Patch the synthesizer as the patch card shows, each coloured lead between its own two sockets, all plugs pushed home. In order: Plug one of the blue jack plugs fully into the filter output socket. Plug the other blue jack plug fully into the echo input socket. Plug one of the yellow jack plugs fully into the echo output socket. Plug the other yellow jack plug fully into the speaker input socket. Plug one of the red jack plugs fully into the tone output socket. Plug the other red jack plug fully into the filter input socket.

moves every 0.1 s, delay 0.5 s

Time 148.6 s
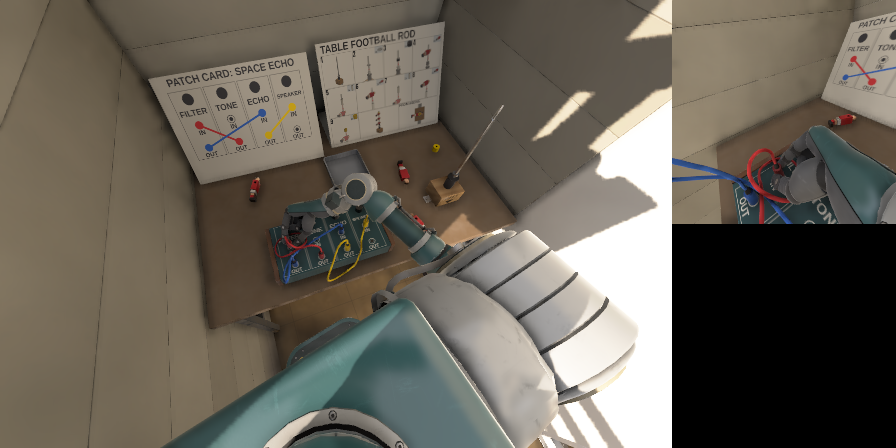C563 R469643311462568438414498551001t517536624i518559626m506545562r490543556l478542551e567624274 E470563

R500500498t500499500i501500500
R500499498i500501500
Rt500498500i499501500
R499494498t500498500i499501500
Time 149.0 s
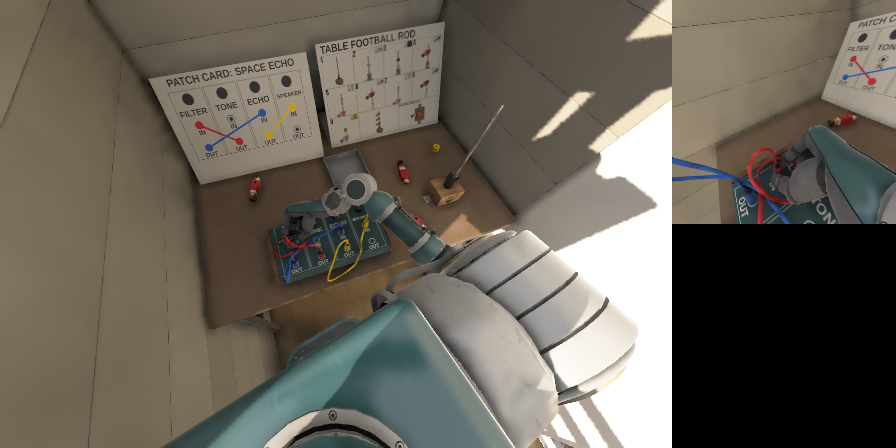C563 R469643311461568438414498551000t517536624i516558626m506545562r490543556l478542551e567624274 E470563

R498484497499500499500t500498500i499502500
R498481497499500498500t499496500i499504499m500499504r500499504l500499503
R499489498i499503499
Rt498498500m500499507r500497504l501498506
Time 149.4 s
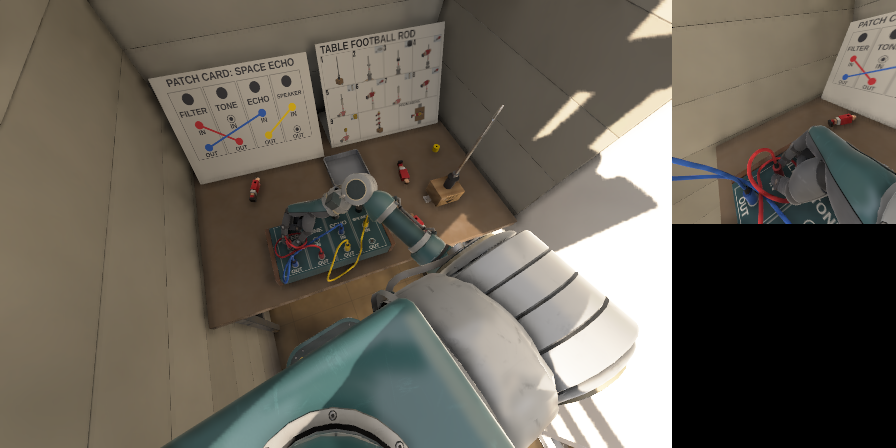C563 R469643311462569438414498551003t517535624i517561627m506545562r490543556l478542551e567624274 E470563

Rm500500504r500499505
Rt499505500i500494500m500500507r500499506l501499505
Ri500494500
Rt500505500i501494500
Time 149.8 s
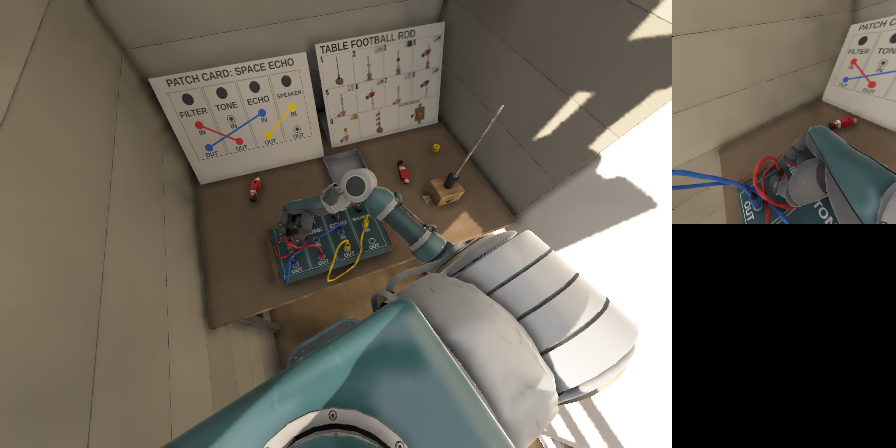C563 R469638310463568437414500551007t517532624i516563626m506545563r490542557l478541552e567623276 E470563

Rt500504500i501494500
Rt500504500i501494500
Rt500504500i501494500
Rt500505500i500498499
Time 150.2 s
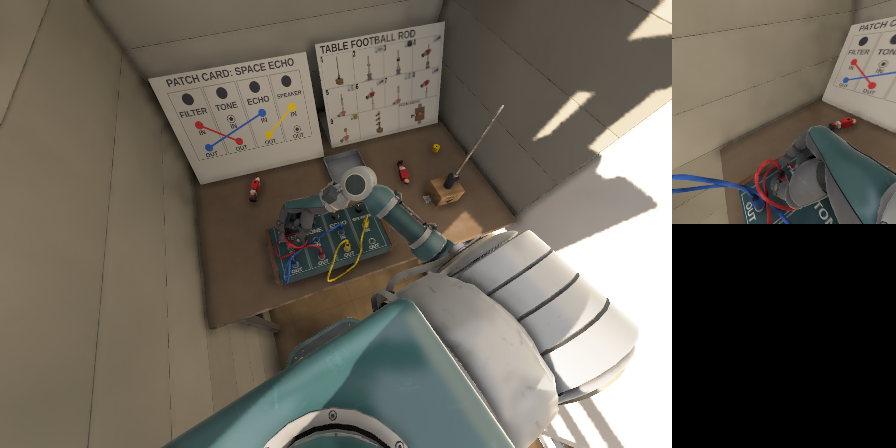C563 R469638310463569437414500551008t515531624i515564626m506544570r490540564l479539558e567623276 E470563

Rt500508498i501490497l500500499
Rt501517494i503481493m500500497r500500497l500500497
Rt502523491i505475490l501500497
Rm500500497r500500497
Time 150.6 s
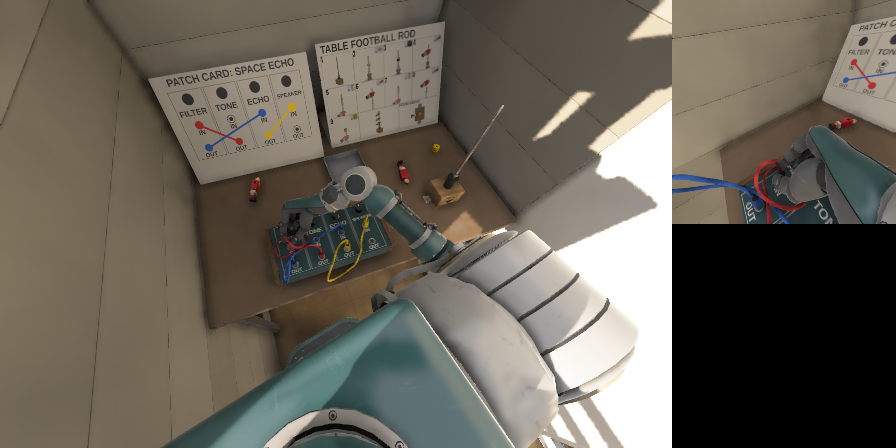C563 R469638310463569437414500551000t515537624i516556626m506544574r490540566l479539560e567623276 E470563

Rm500500497r500500497l501501498
Ri504477490m500500497l501500498
Rm500500497r500500497l500500498
Rm500500497r500500497l500500498
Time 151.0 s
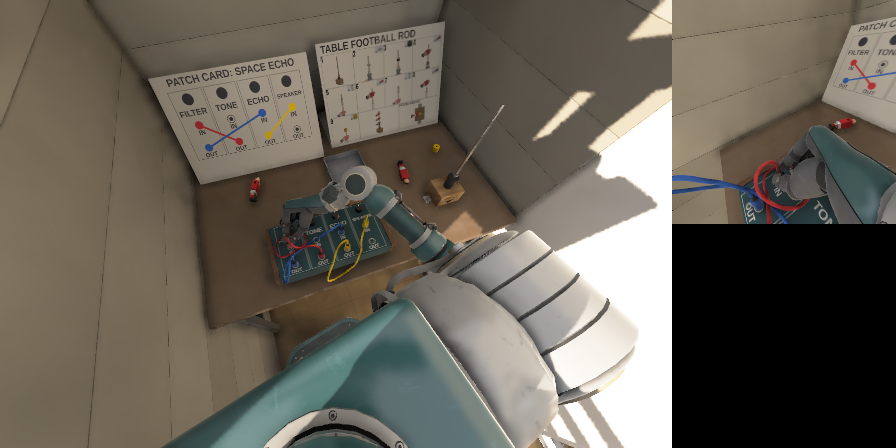C563 R469638310463569437414500551000t515538625i517553626m506544573r490540565l479539558e567623276 E470563

hold
R500505499t502523491m500500497r500501498l500501498
R500509499
R500513498
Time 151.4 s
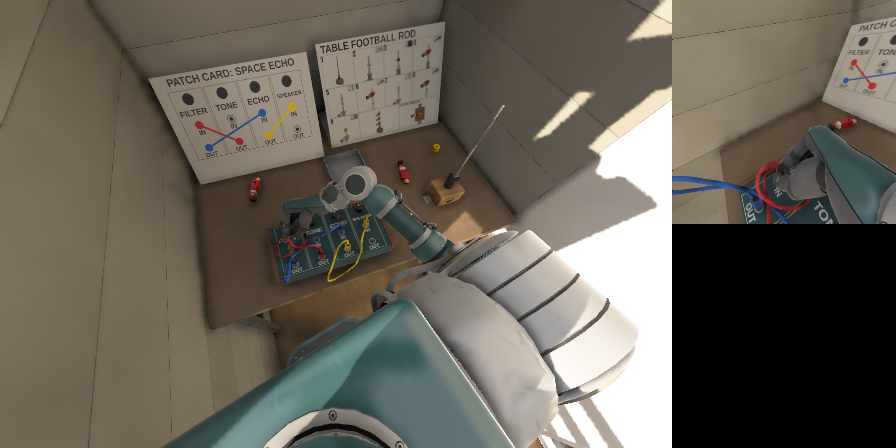C563 R469638310463568437414500551000t515538625i517552626m506544568r490540561l479540555e568623276 E470563

R500517498m500501498r500501499l500501499
R501519499
R501519499
R501514499r499501499
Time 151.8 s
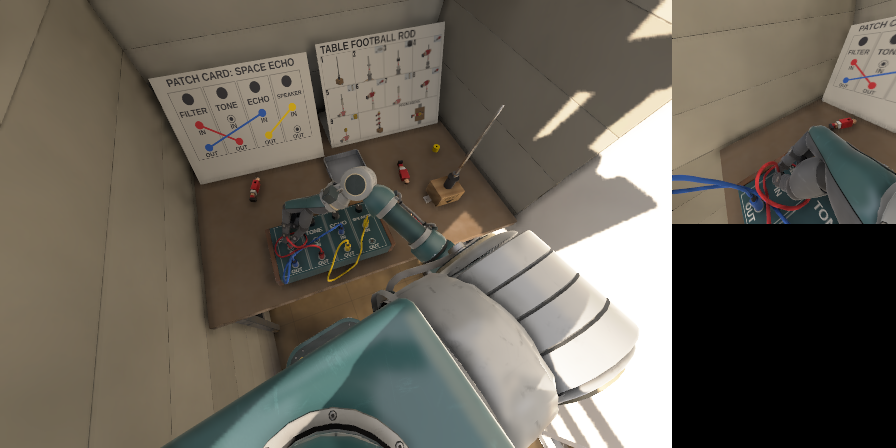C563 R468638310463568437414500551000t516538625i518552626m506544565r490540558l479540553e567623276 E470563

hold
hold
R501505499t498519492i502481491m500500501r500501500
R500500499t497507496i500495497m500499505r500499502l500500502
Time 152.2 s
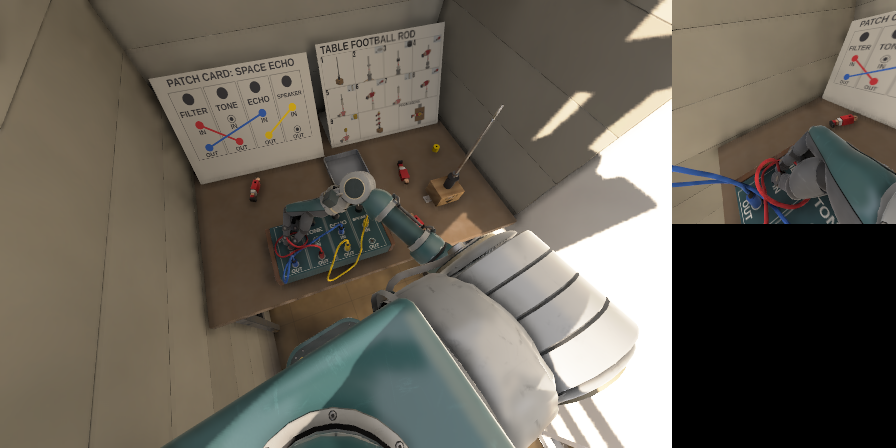C563 R468642311462568437414499551000t518538625i518552626m506545563r490541557l478541552e567624275 E470563

R499499499t496493499i498510499m500498508r500498507l501497504
Rt497488500i498515500m500500506r500498508l500498504
Rt497487501i497516500m500500506
R500498500i498509500m500500502r500501503l500500502
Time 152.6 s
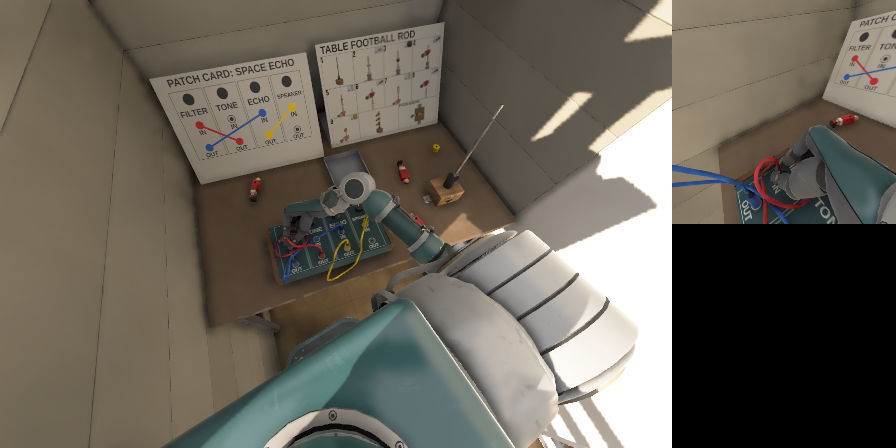C563 R468642311462568437414499551000t519539625i518551626m506545563r490542556l478541551e567624276 E470563

R502493503t499497500i499502500m500500502r500500502
R505487508t500501500m500500502l501500502
R508482513501501500500
R510480516501503500500t500498500i500502500l501500502
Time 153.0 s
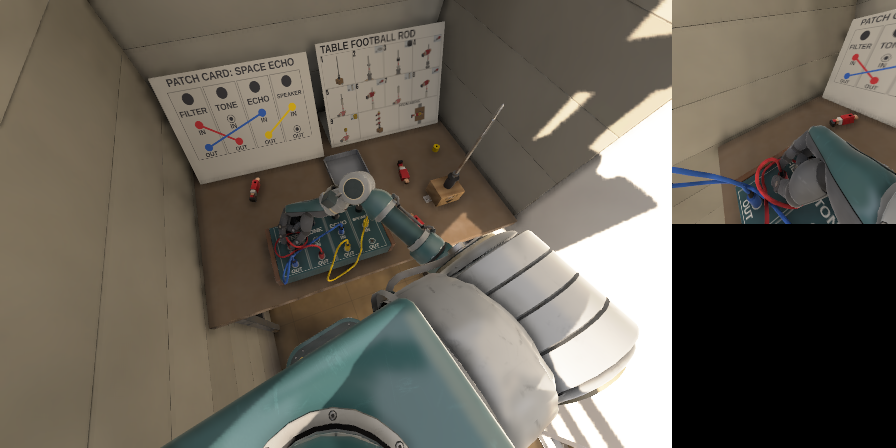C563 R468642310463568437414500551007t516531624i516563625m507544570r490540564l478539555e567624275 E470563

R513476521502507499500t500492500i500508500e507495507
R516473526502512498500t500487500i500512500
R517476528503516498500
R515482526503519498500
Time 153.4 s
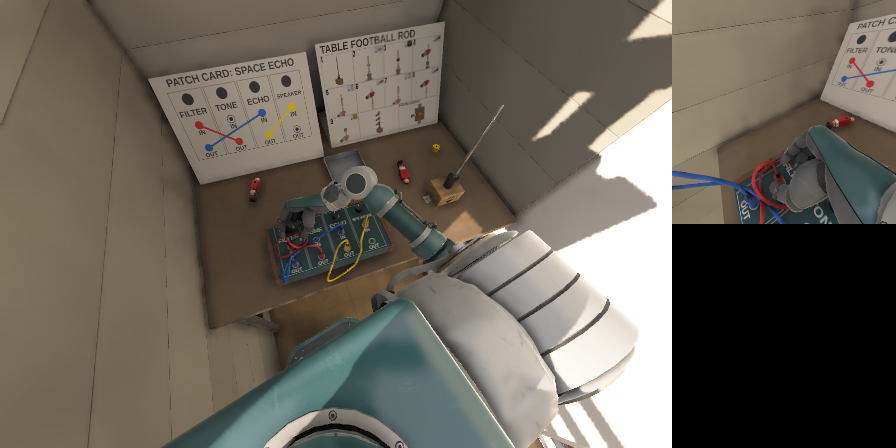C563 R470638313463569437414500551014t515526625i515568625m507543573r490540566l478539558e568623277 E470563

R513489523503520498500
R512493521502520498500
R512496521502520497500
R511497520501520497500
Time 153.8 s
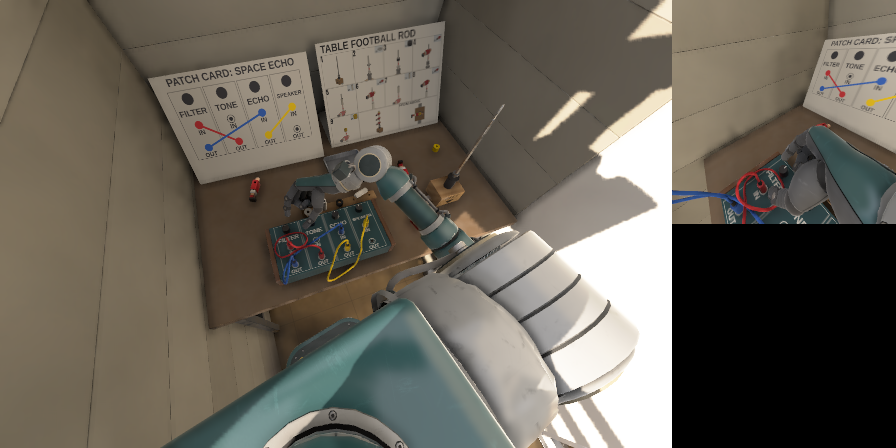C563 R475628322457571444421500561028t515517625i515577625m507544574r490540566l479539559e570620280 E470563

R512498519501520497500
R512498519502520498500
R513499519502521497500e491508487
R514500518501520497500e488509489
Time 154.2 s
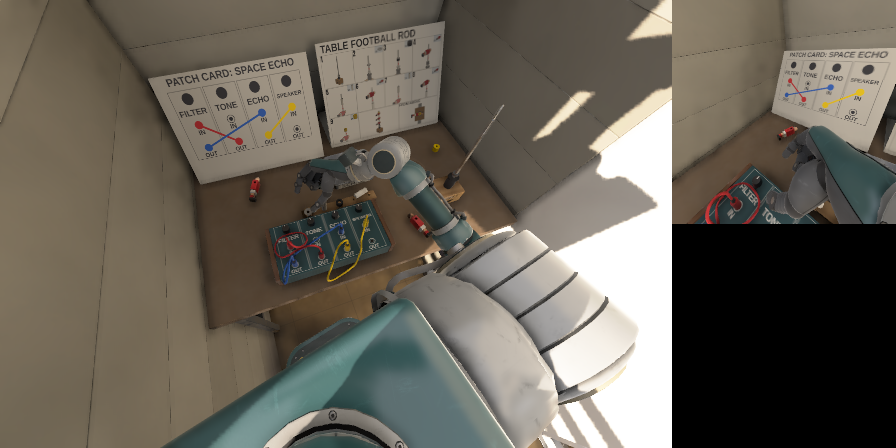C563 R480624333446574460441500580033t515514625i515580625m507544574r490540566l479539559e574619278 E470563

R516501518501520497500e489508490
R518502519501520497500
R521503519500521497500
R525504520500520497500
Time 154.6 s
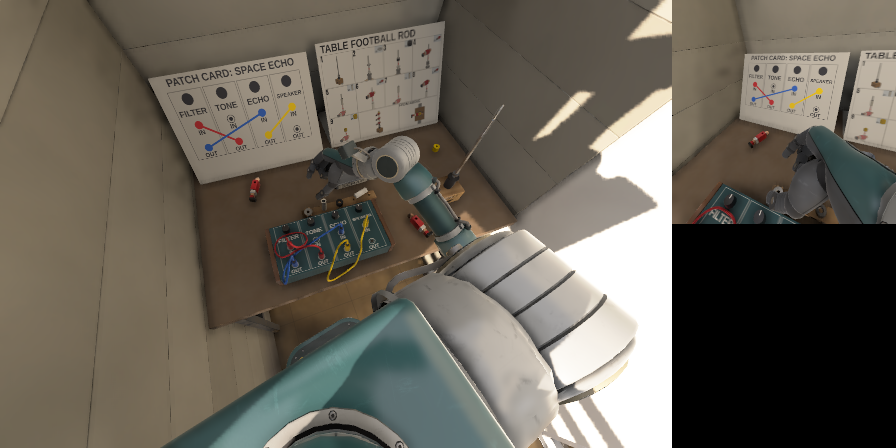C563 R485624342440577478465500594033t515514625i515580625m507544574r490540566l479539559e573621274 E470563

R532506519500520497500
R538508519500520496500
R544510517499520496500
R546511515499520497500
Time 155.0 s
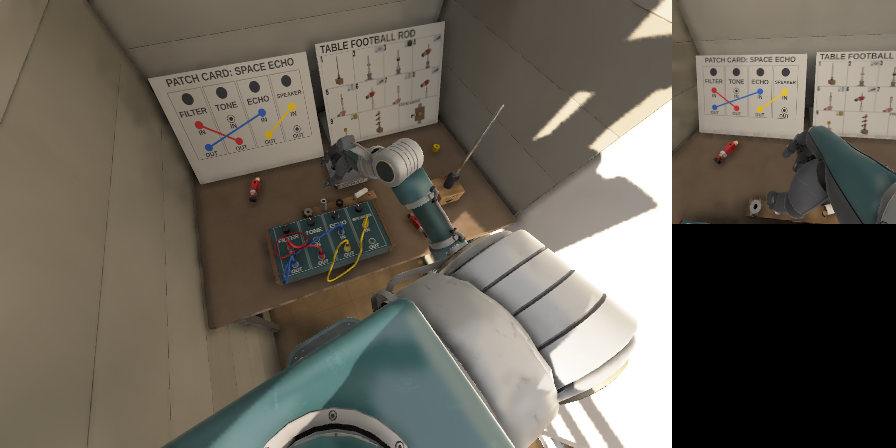C563 R492624351439579496493500600033t515514625i515580625m507544574r490540566l479539559e569624270 E470563

R545511511499521497500
R541511508500521497500
R535509506499520497500
R531509505499520498500
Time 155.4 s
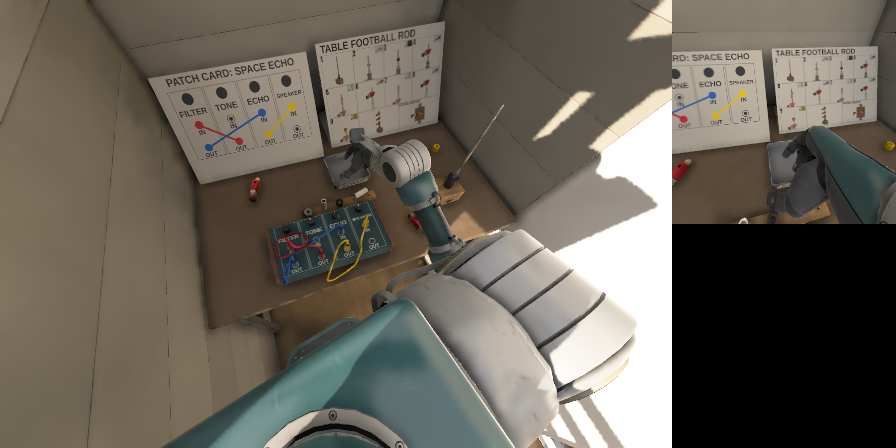C563 R506627360444582512521500598033t515514625i515580625m507544574r490540566l479539559e566626266 E470563

R527508504499520498500
R524508504499521498500
R522507503498521498500e484505503
R520508503498520498500
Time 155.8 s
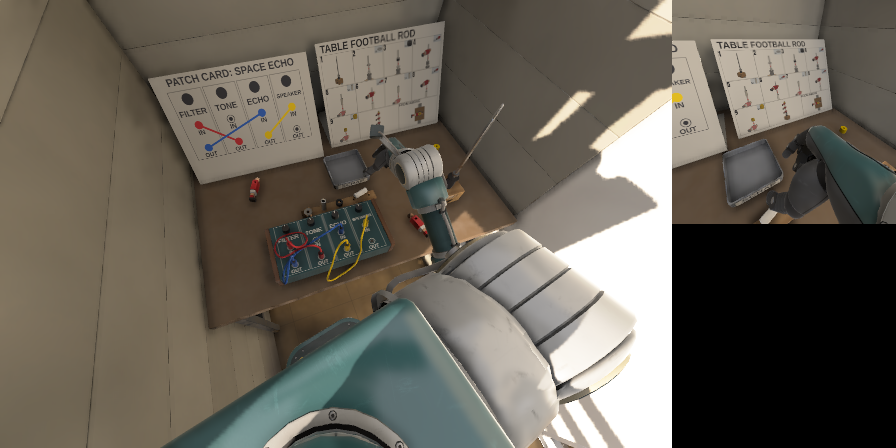C563 R524632365452584526548500588033t515514625i515580625m507544574r490540566l479539559e564627261 E470563

R520508504498520498500
R519510504498520498500
R518510504498520498500e495500513
R517512504497520498500e501499515
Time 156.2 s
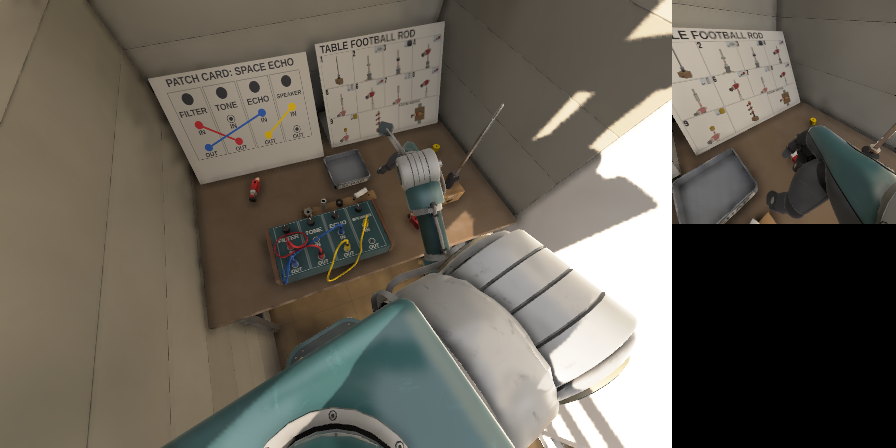C563 R536635367463586536571500571033t515514625i515580625m507544574r490540566l479539559e558630259 E470563

R517514506498519499500e496499515
R514517506498517499500
R511517506498513499500
R507516506498509500500
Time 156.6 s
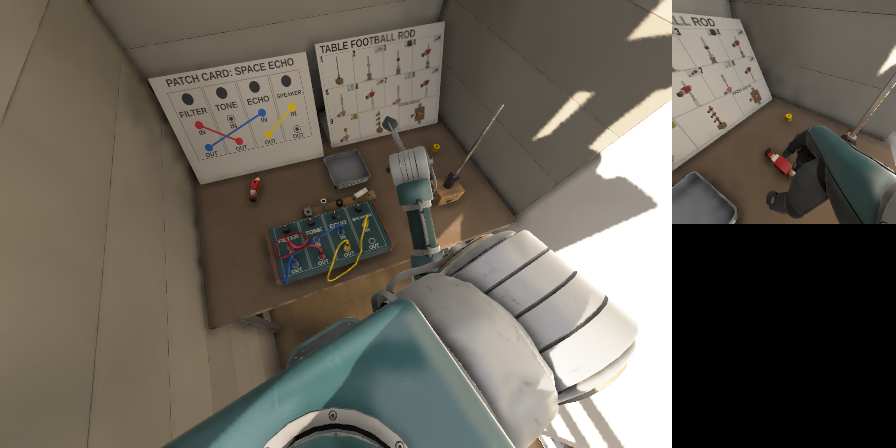C563 R545639369476588542587500549033t515514625i515580625m507544574r490540566l479539559e550632261 E470563

R504510503
hold
hold
hold
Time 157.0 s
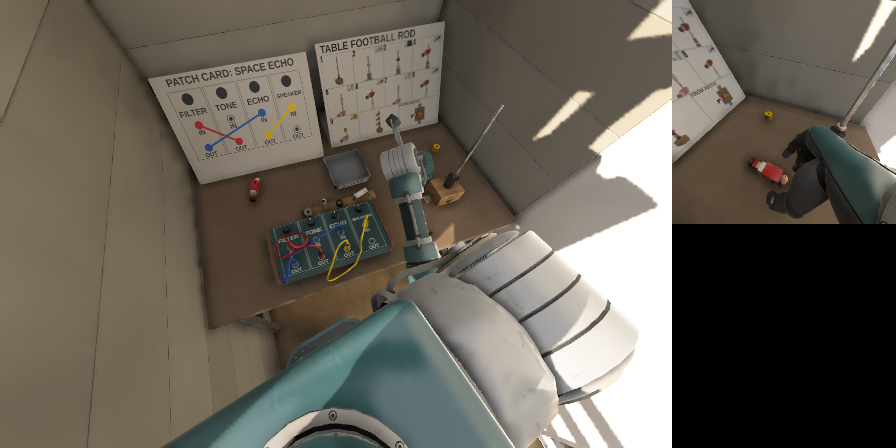C563 R552646372489589544597500525033t515514625i515580625m507544574r490540566l479539559e548632267 E470563

hold
hold
hold
hold
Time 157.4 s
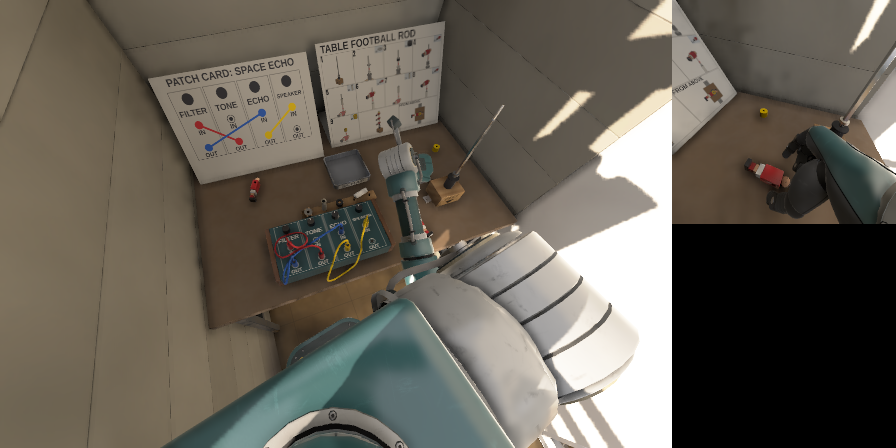C563 R554649373491590543598501519033t515514625i515580625m507544574r490540566l479539559e546632269 E470563

R500498499
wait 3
R499505502
R498512506
R498515507
R498515506
R498513503
